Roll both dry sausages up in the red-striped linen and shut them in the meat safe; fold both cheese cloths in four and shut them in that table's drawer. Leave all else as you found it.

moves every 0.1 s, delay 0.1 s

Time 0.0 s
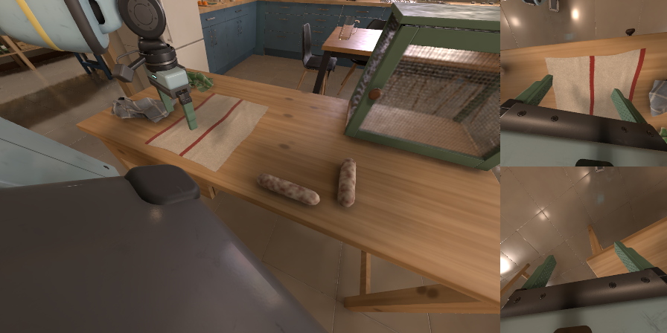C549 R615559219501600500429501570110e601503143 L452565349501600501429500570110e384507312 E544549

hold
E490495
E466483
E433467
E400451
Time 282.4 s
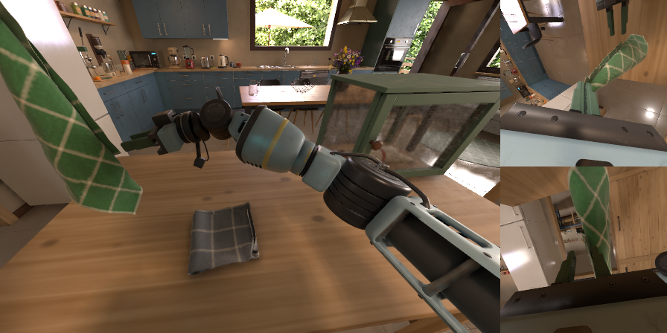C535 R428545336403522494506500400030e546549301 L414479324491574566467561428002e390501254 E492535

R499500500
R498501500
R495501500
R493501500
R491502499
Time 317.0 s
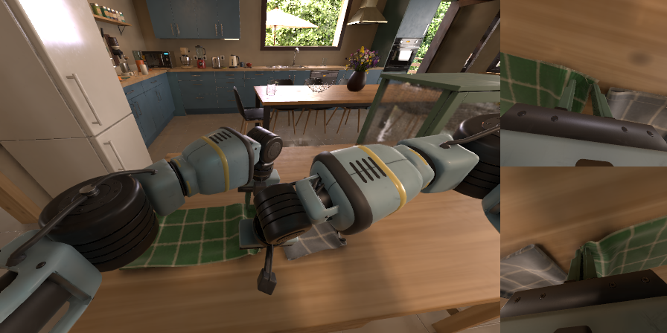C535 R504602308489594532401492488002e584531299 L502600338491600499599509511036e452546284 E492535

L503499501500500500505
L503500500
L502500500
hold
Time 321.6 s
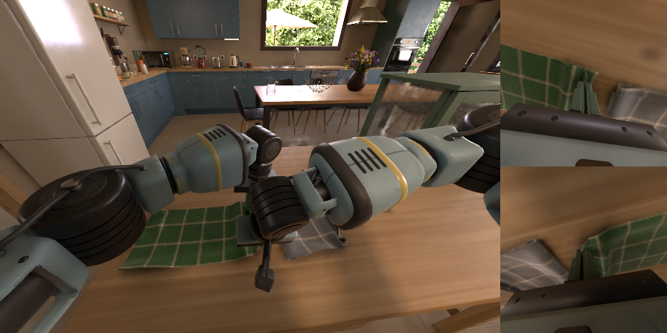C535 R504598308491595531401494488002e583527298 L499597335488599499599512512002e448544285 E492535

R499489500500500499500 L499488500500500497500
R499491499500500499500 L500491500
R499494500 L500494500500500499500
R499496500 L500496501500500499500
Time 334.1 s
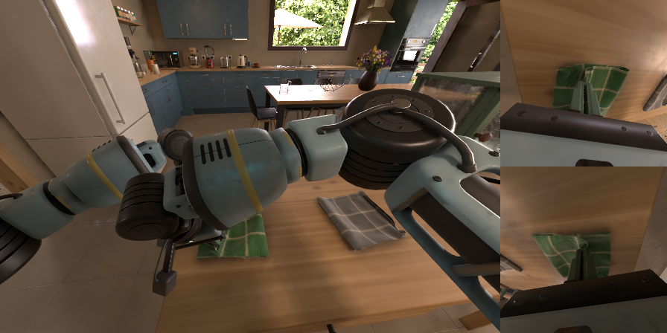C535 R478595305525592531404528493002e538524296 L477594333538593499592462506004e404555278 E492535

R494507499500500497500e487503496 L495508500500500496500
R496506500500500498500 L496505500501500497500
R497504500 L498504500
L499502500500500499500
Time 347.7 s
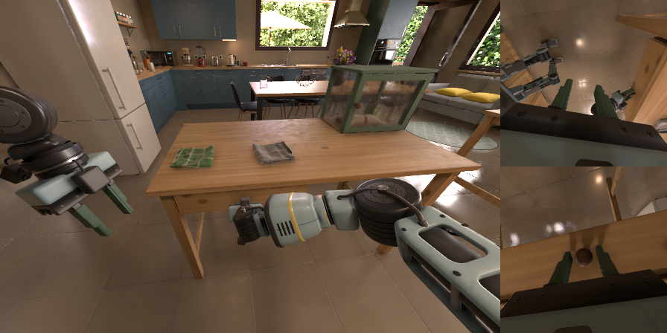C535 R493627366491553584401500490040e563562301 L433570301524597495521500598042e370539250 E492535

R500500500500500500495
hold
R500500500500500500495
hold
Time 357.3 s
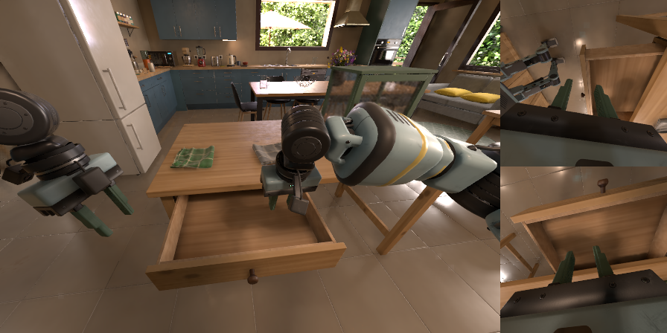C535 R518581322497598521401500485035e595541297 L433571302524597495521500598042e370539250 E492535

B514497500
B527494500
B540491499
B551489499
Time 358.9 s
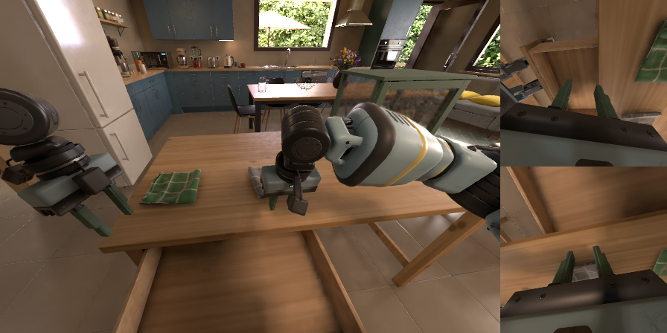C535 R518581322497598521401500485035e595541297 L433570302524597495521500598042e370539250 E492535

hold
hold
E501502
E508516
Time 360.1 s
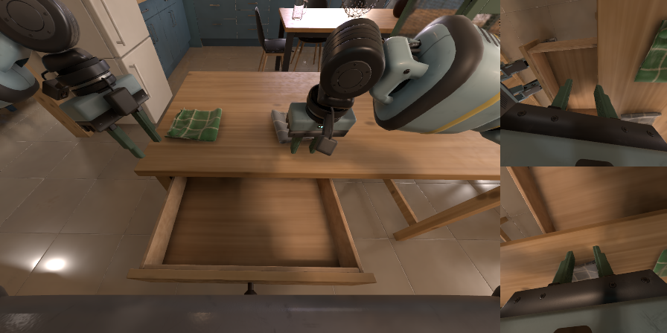C552 R532575322500598521400500499035e604535286 L444564313523597492535500594042e375533271 E500552

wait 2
R500500502 L500500501500498500500
R499500506 L499500503500496500500
R498501510 L498501506500493500500
R498501514 L498502509500490501500
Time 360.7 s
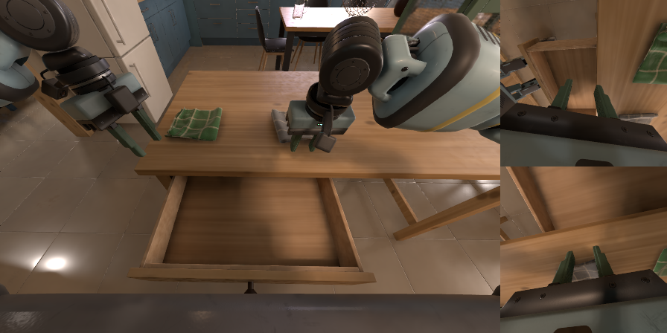C552 R531575323500598521400500499035e603535286 L444564314523597493531500595042e375533271 E500552

R497501518499500499500 L497502511500487501500
R497500520 L497501512500485501497
R497500521 L496501513500483500500
R497500522500500499500 L496502514500483500500
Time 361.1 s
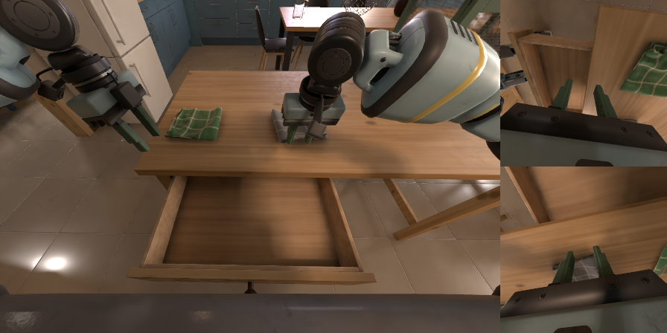C552 R530575331501598519400501499035e599535288 L443565319523597497511500599039e375533271 E500552

R497501522 L496502513500484501500
R497501522 L497502513500484501500
R497501522499500500500 L497501513500483501500e501497501
R497501522499500499500e485497506 L496502513500484501500e502496500
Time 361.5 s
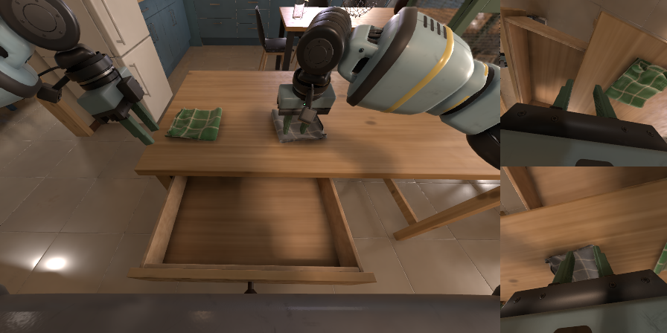C552 R529575340502598519400502499035e594535291 L441565325523597502486501599039e376533272 E500552

R496500522e483494506 L496501514501484501500
R496499522 L496501514501483501497
R497501522500500500500 L496502513500484501500
R497501522500500499500 L497502513500484500500
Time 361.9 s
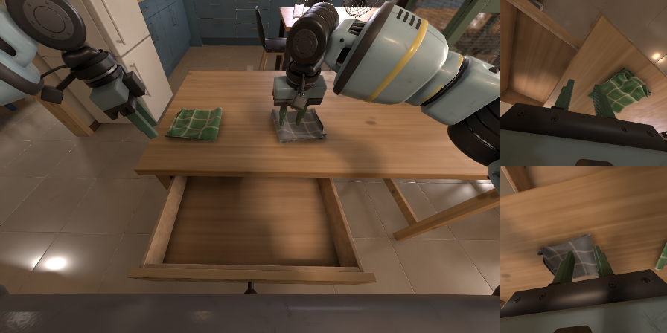C552 R528576350503598518400503499035e587534293 L440566331520598508462500592036e377532273 E500552

R497501522500500499500 L496502513500484500500
R497500522500500499500 L495502513500483501500
R497501522 L496501513500483501500
R497502520500499499500 L497501512500484501500
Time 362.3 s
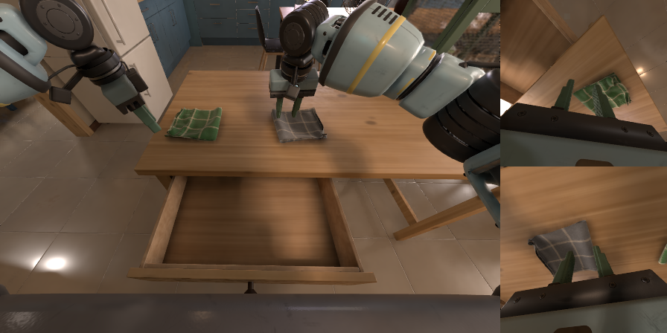C552 R526576359504599517400505499035e578533295 L438567337517598512440500580036e378532274 E500552

R497504518 L498501511501484501500
R497505516500500499500 L499502510501484500500e503496502
R498507512 L500502509500484500500
R499509510500500499500 L502502508500483500500
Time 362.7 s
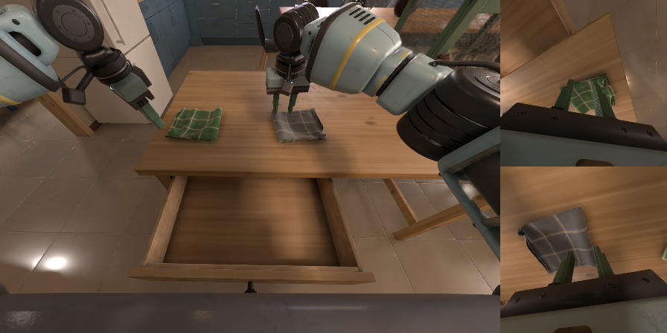C552 R525579367505599516400506498035e569534297 L437568341513598516423500564036e380532276 E500552

R500512509500500498500 L503503507500483500500
R499510508 L502501507500484500500
R499508507 L501501506500486500500
R500507506501500499500 L502500505501489500500
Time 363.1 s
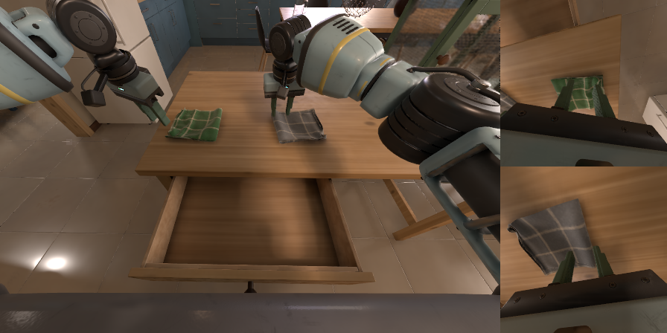C552 R525583371507599516400508498035e563536297 L438569345509598518410500543036e382531278 E500552

R499505505 L502500503500492500500
R499503503 L501501502500495500500
hold
R500501500 L500500500500499501500
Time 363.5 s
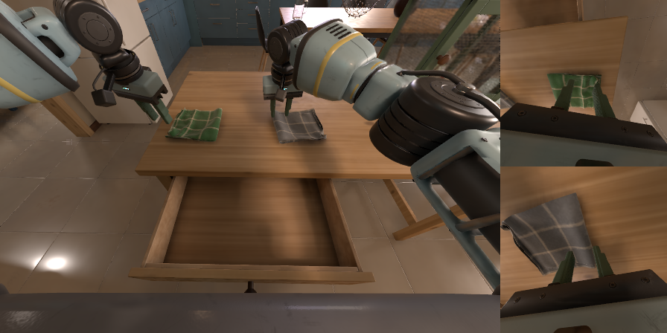C552 R525585372508598516400508498035e560537297 L439569346507598520406500533036e384531279 E500552

hold
L500500500500500500500
hold
L500500500
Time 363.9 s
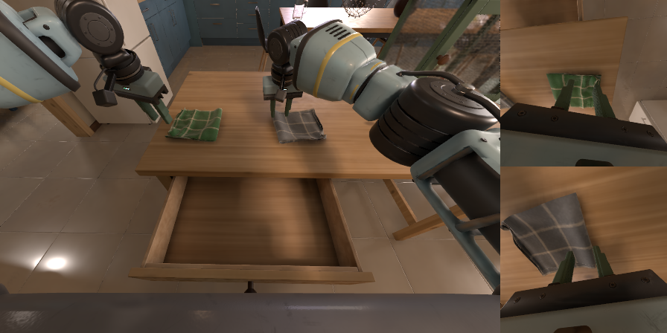C552 R525585372508598516400508498035e560537297 L439569346507598520405500532036e384531279 E500552

hold
R500500499
hold
hold
hold
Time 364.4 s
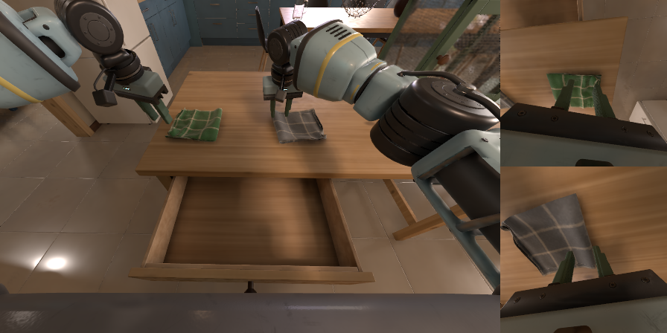C552 R525585372508598516400508498035e560537297 L439569346507598520405500532036e384531279 E500552

R500502500499500500500
R500504500
R500507500499499500500
R500510501499498500500
R500513501499498501500
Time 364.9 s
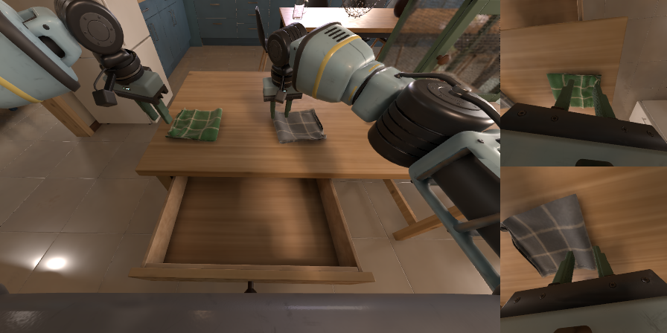C552 R525587372508599515400508498035e560538297 L439569346507598520405500533036e384531279 E500552

R500513500499499501500
R501512501499499501500
R500511501
R500511500
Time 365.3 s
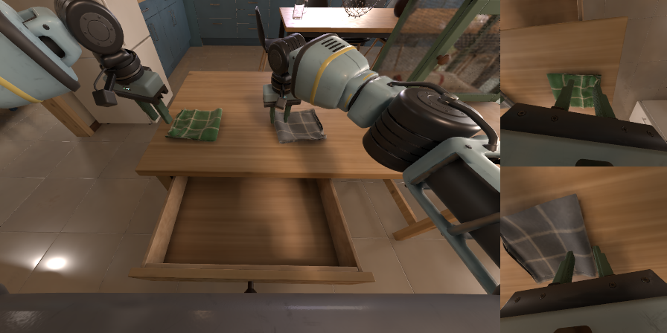C552 R525592372506599514400507495035e559540297 L439569346507598520405500533036e384531279 E500552

R500509500
R501508500
R500507500
R500505500
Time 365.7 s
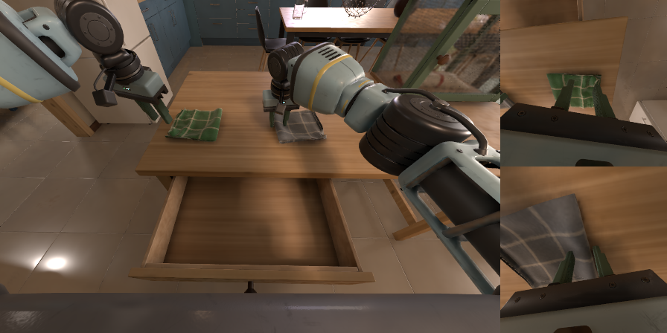C552 R525596372506599514400507495035e559543297 L439569346507598520405500533036e384531279 E500552

R500503500
hold
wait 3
R500502500
R501503500500500500494
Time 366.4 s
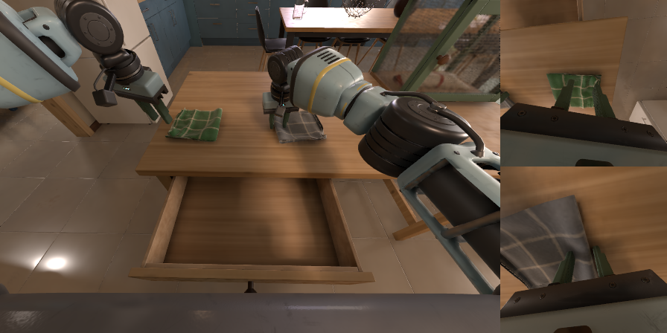C552 R525598372506599514400507495035e559543297 L439569346507598520405500533036e384531279 E500552

hold
R503503500500500499492
hold
R503503500500500500495
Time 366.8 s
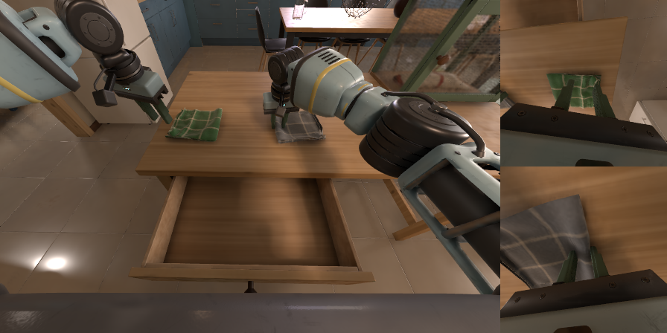C552 R525598372506599514400507495026e559544297 L439569346507598520405500533036e384531280 E500552

hold
R503503500499500500496
hold
R502503501500500500494
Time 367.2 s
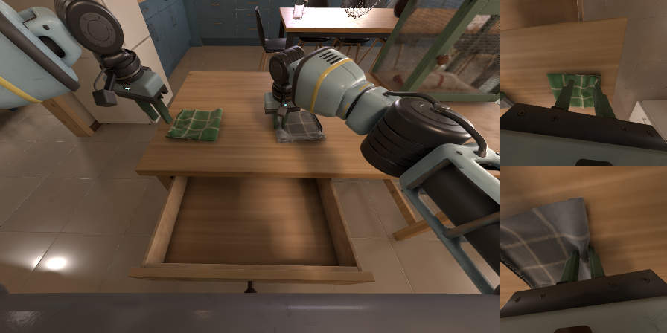C552 R526598372506599513400507495018e560544297 L439569346507598520405500533036e384531280 E500552

R503503501
R503503501500500500496
R503503500
R503503500500500500495
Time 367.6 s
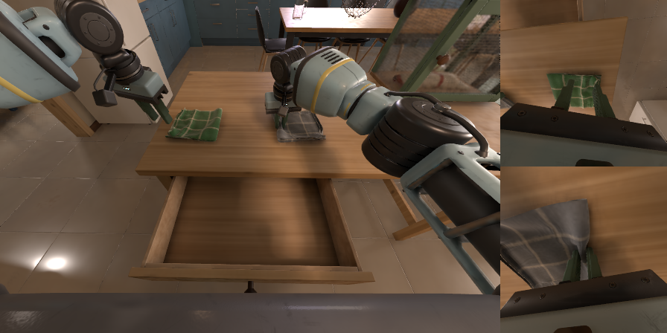C552 R527598373506599514400507495013e560544297 L439569346507598520405500533036e384531280 E500552

hold
R503503501500500500494
hold
R503503501
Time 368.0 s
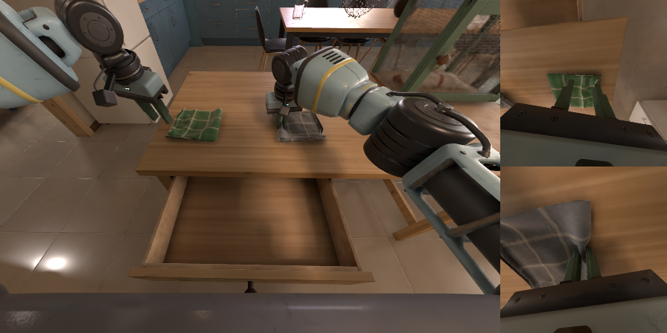C552 R528598373506599514400507495011e561544297 L439569346507598520405500533036e384531280 E500552

hold
hold
hold
R501503500
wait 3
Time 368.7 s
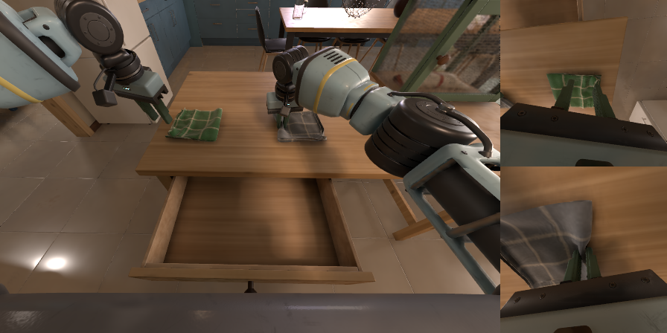C552 R528598373506599514400507495010e562544297 L439569346507598520405500533036e384531280 E500552

R501501500
R501499500500500499500
R501495500
R501490499500500499500
R501486499500500499500
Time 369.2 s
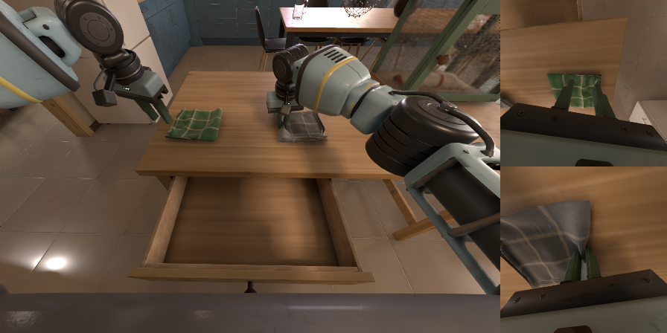C552 R528596372507599514400508495010e562543297 L439569346507598520405500533036e384531279 E500552

R501485499500500499500
R502484499500500499500
R503483499500500499500e503488501
R504482498 Le499497499
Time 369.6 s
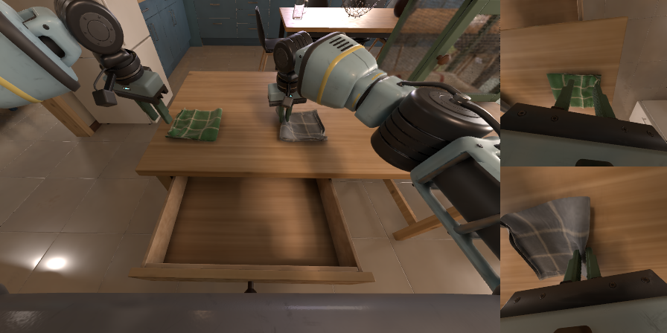C552 R529590372509599514401509495010e563540297 L439569346507598520405500533036e384531279 E500552

R505480497
R507476497500501501500
R509475496500501502500
R510474496500501503500
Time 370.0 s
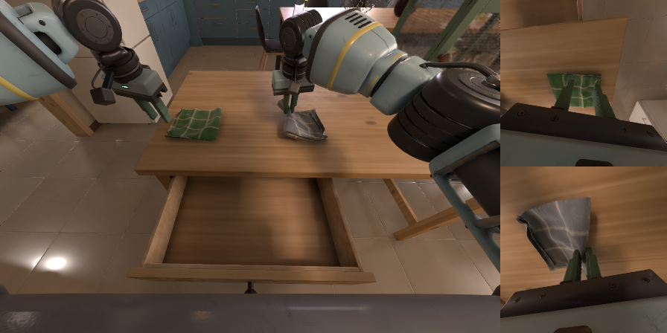C552 R532580371508599514400509496010e566534297 L439568346507598520405500533036e384529279 E500552

R511473495
R510473495500501502500
R510473495500501503500
R511474496500501503500
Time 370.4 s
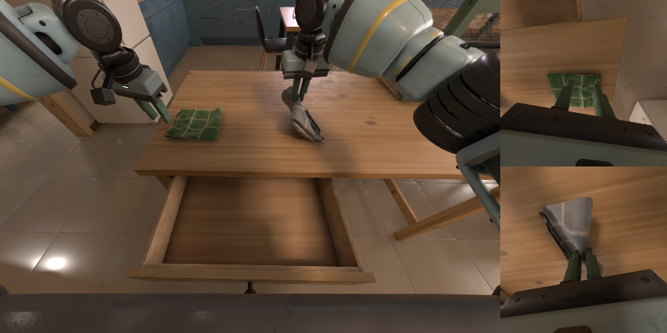C552 R536568369505599514400505497010e572529296 L439568346507598520405500533036e384529279 E500552

R510474496499501502500
R509476496499501502500e507486496 Le499500500
R507480496500500502500
R506486498
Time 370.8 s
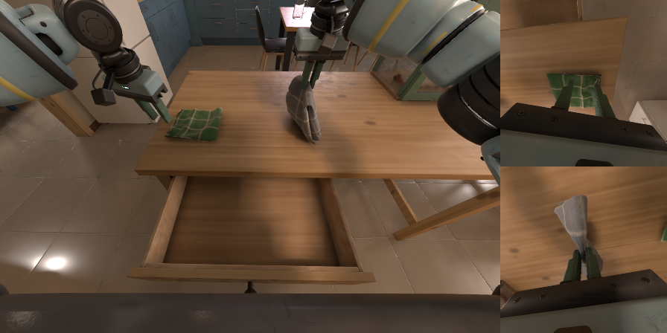C552 R540558367501599514400502498010e576525295 L439569346507598520405500533036e384530279 E500552

R504492499500500501500
R502495500
hold
hold
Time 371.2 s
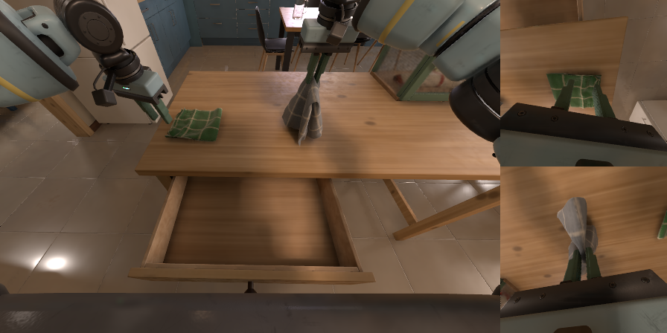C552 R542554366500599514400500498010e577523294 L439569346507598520405500533036e384530279 E500552

hold
hold
hold
hold
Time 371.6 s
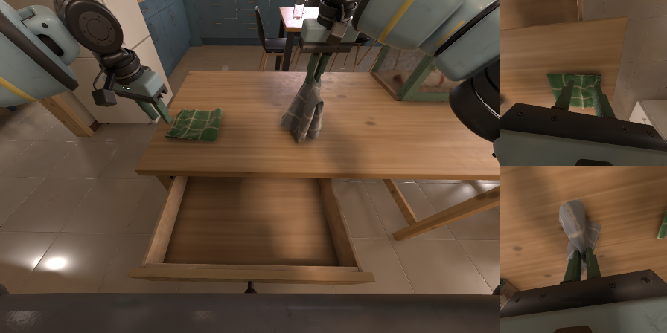C552 R542554366500599514400500498010e577522294 L439569346507598520405500533036e384530279 E500552

hold
hold
hold
hold
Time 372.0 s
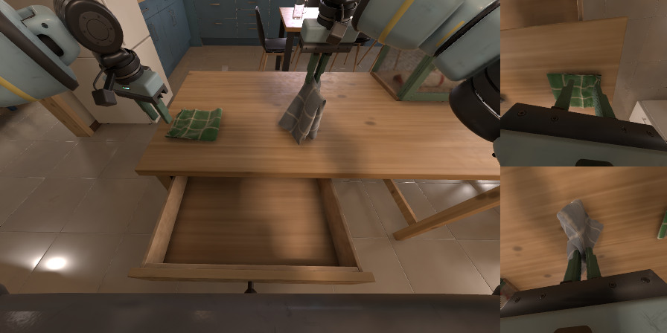C552 R542554366500599514400500498010e577523294 L439569346507598520405500533036e384530279 E500552

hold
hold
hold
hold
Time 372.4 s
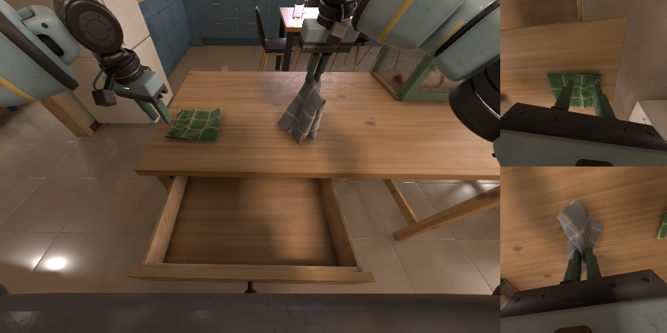C552 R542555366500599514400500498010e577523294 L439569346507598520405500533036e384530279 E500552

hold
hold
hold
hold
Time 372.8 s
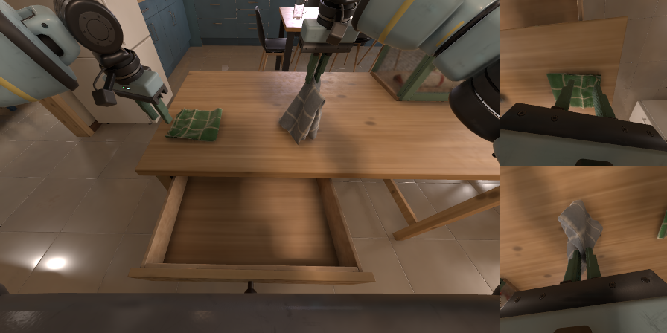C552 R542555366500599514400500498010e577523294 L439569346507598520405500533036e384530279 E500552

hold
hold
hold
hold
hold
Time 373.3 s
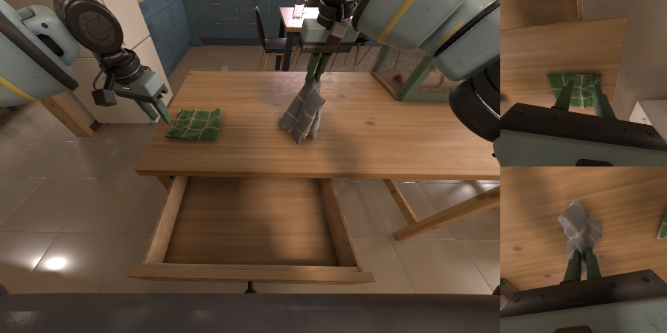C552 R542555366500599514400500498010e577523294 L439569346507598520405500533036e384530279 E500552

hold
R502499497
R504498493
R507496487
R510495482
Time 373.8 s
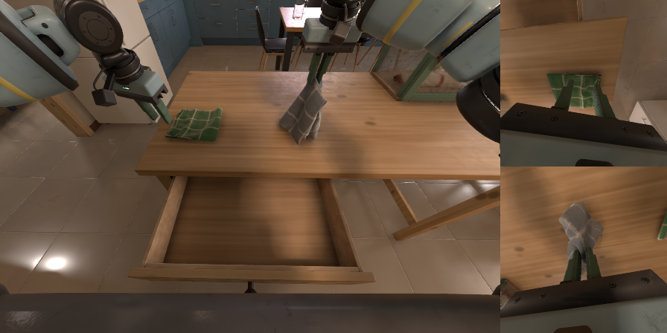C552 R543554364500599514400500498010e580523294 L439569346507598520405500533036e384530279 E500552

R512493478
R514492475
R515492473
R515493472e528497487
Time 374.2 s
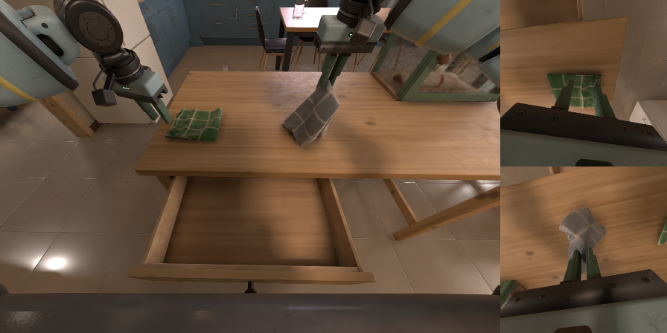C552 R548551355500599515400500498010e591523290 L439569346507598520405500533036e384530279 E500552

R516495472e529494484
R516496471e528494483
R516498469499501500500e528493481
R516502468e527494480
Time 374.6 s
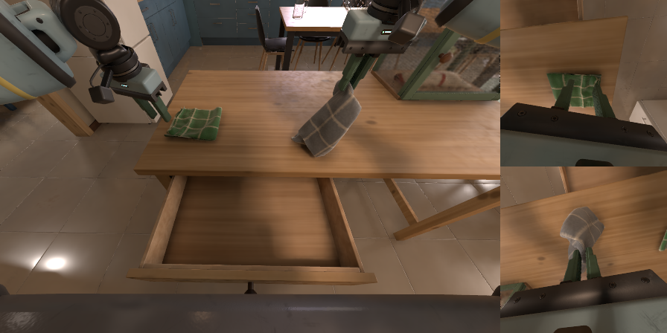C552 R555547342500599515400500498010e604520283 L439568345507598520405500533036e384529279 E500552

R516502468
R516502468
R516503467498500500500
R516503467
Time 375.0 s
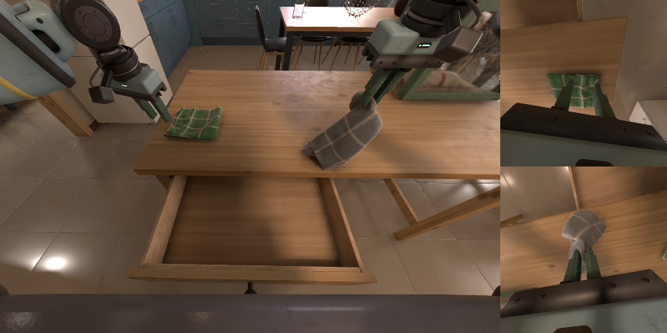C552 R562548328500599514400500499010e616520274 L439568345507598520405500533036e384529279 E500552

R516503468
R516502468
R516502468499501500500e521503475
R516503468e519503475
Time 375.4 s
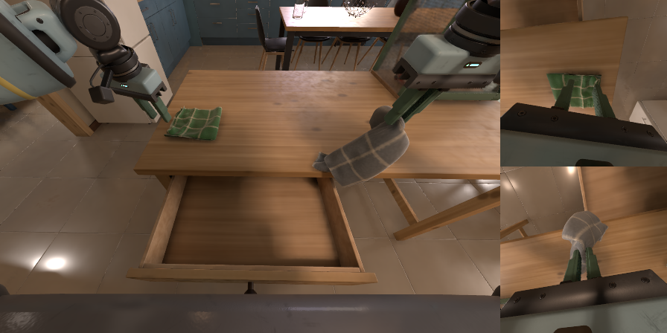C552 R569549314500599513400500499010e625523265 L439568345507598520405500533036e384529279 E500552

R515504469e518505475
R513506472499500500500e516507477
R510510477e513507480
R508514481499501500500
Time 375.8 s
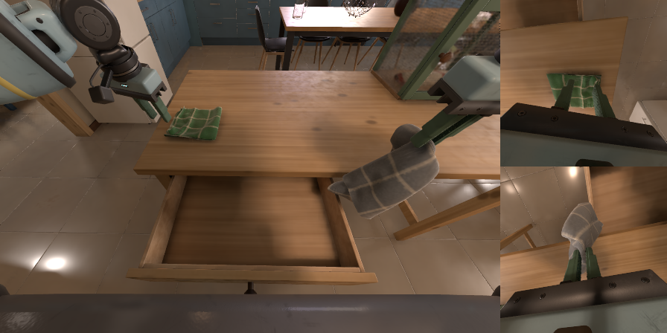C552 R575551301500599513400500500010e633524254 L439568345507598520405500533036e384529279 E500552

R505518485
R503521489
R502523491
R502522491500501500500
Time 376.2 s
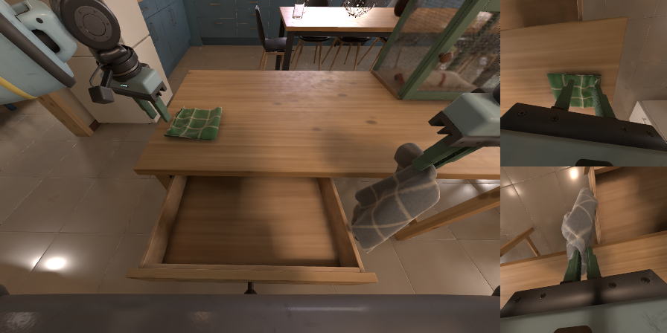C552 R577560295500599512400500501010e637528248 L439568345507598520405500533036e384529279 E500552

R502520492
R501517493
R501512495
R500507497
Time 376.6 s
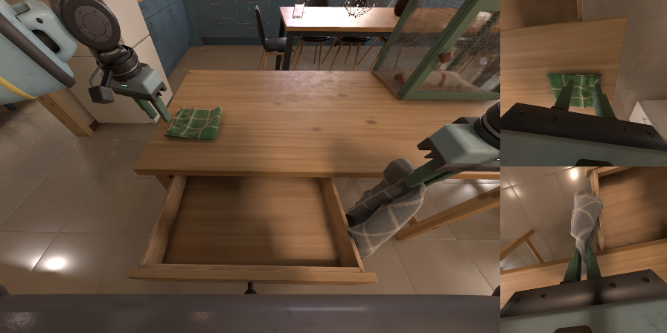C552 R577568292501599512400500502010e639532244 L439568345507598520405500533036e384529279 E500552

R500503499
hold
R500500500
hold
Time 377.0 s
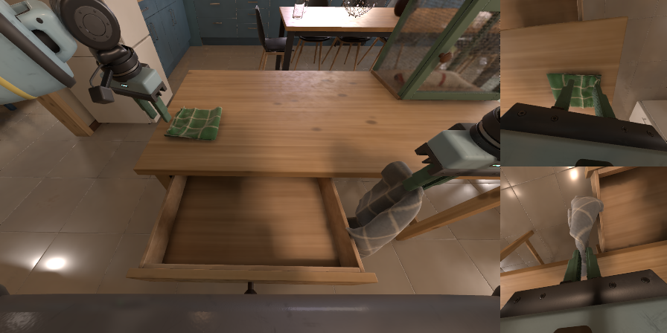C552 R578569291501599512400500502010e640532243 L439568345507598520405500533036e384529279 E500552

hold
hold
hold
hold
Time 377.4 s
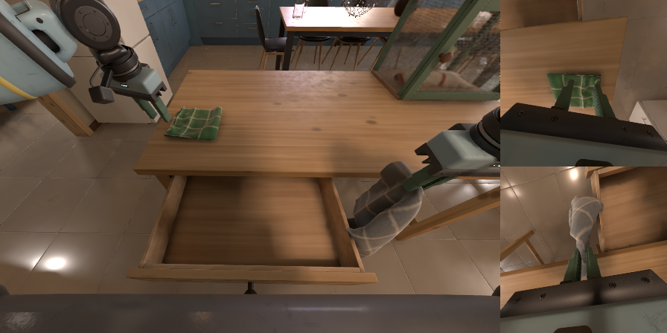C552 R577569291501599512400500502010e640532243 L439568345507598520405500533036e384529279 E500552

hold
hold
hold
hold
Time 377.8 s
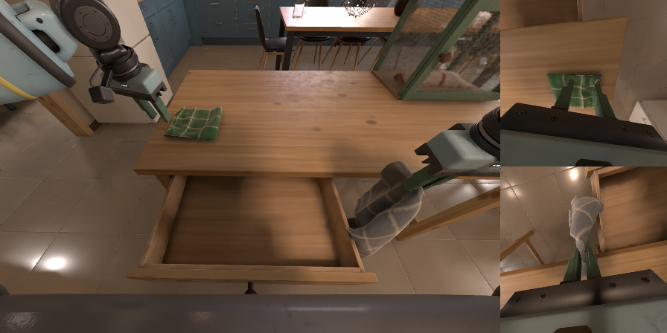C552 R577569291501599512400500502010e640532243 L439568345507598520405500533036e384529279 E500552

hold
hold
hold
hold
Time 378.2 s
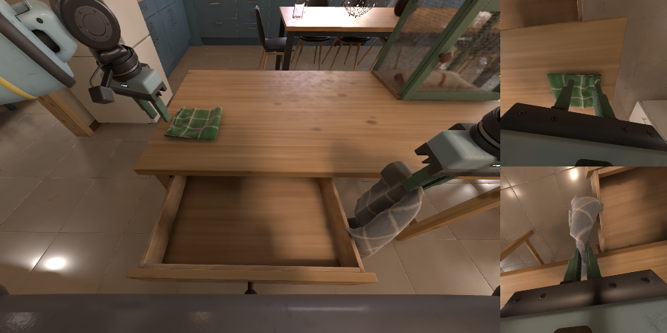C552 R577569291501599512400500502010e640532243 L439568345507598520405500533036e384529279 E500552

hold
hold
R499502500
R498503500
R495506500500500498500
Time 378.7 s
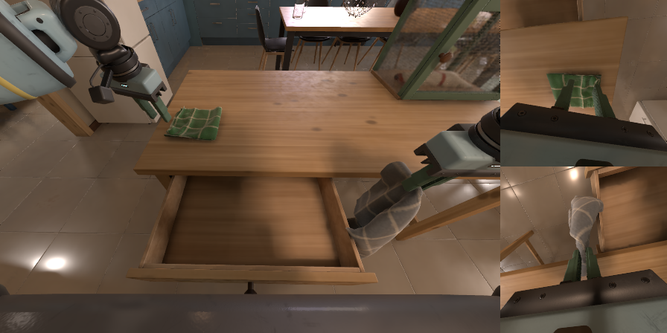C552 R577570291501599512400500502010e640532243 L439568345507598520405500533036e384529279 E500552

R493508500
R491510500500500497500
R490512500500500497500
R490513499500500497500
